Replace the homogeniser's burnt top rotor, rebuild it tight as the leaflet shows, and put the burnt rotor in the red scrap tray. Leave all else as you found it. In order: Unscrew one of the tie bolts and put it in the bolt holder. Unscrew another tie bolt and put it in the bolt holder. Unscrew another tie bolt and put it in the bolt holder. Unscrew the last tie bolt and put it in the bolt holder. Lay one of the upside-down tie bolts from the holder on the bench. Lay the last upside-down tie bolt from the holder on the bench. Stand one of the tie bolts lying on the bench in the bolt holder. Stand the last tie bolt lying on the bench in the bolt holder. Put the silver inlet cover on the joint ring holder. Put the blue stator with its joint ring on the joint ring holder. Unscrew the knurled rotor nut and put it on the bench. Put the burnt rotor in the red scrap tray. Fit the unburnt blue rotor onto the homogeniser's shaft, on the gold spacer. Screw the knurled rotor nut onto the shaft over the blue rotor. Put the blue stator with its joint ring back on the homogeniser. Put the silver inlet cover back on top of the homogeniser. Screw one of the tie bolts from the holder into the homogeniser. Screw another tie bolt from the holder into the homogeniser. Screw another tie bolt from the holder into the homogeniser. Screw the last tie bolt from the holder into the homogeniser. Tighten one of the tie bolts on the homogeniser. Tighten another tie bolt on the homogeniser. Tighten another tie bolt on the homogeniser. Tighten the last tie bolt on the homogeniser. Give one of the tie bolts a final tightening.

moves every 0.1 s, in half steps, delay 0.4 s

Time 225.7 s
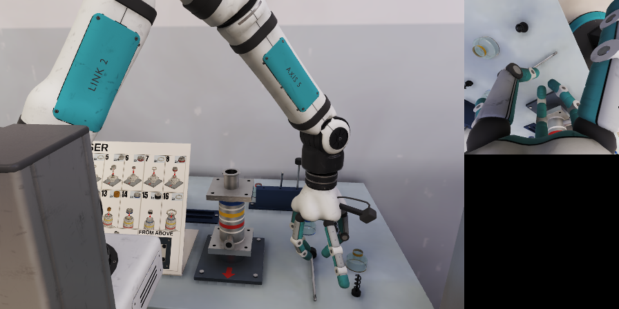C518 R543602407500600500401500512024t500480646i613463629m512516646r488516646l388464629e476469375

R495454518500516500500
R493426530500526500500
R493410539500534500500
R489410553500534500500
R491422568502530501500
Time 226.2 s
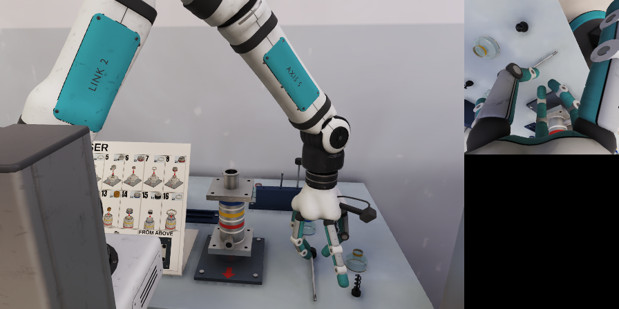C518 R542599409500600500401500516024t500480646i613463629m512516646r488516646l388464629e474467375

R491446588502520501500
R492468607500510500500
R490484620499504502500
R491492622
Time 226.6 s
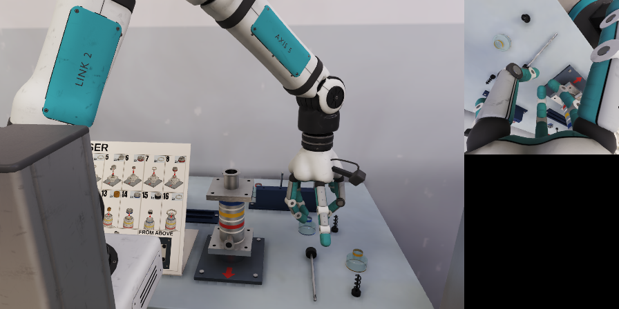C518 R541581419501600500408501538024t500480646i613463629m512516646r488516646l388464629e466465374

R491496622
R491496622
R489494621
R491494618503500499500
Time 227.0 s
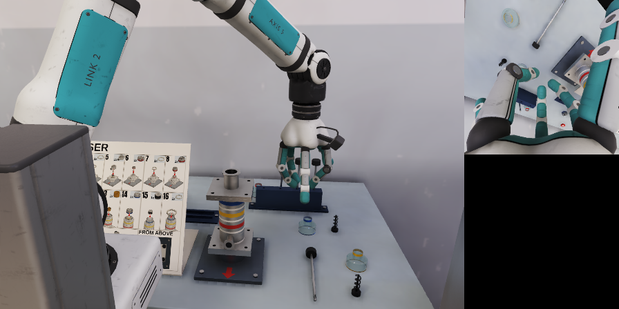C518 R539575442500600499411500545024t500480646i613463629m512516646r488516646l388464629e470469384

R491496609
R491502593
R494522562
R497540535
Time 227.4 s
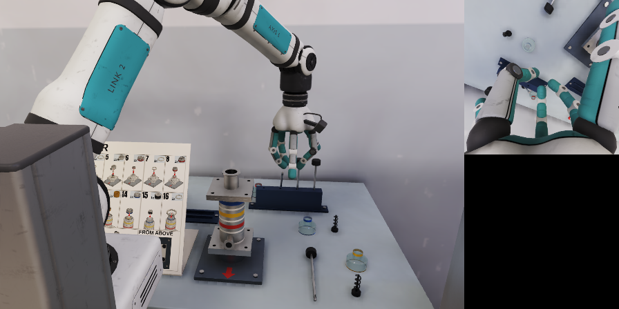C518 R537574465500600499411500545024t500480646i613463629m512516646r488516646l388464629e474475395

R499548515
R498542504
R499524497
hold
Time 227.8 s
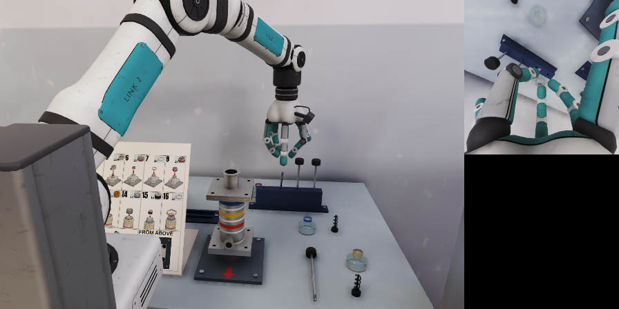C518 R536577486500600499411500545024t500480646i613463629m512516646r488516646l388464629e478486408

hold
R499498497
hold
hold
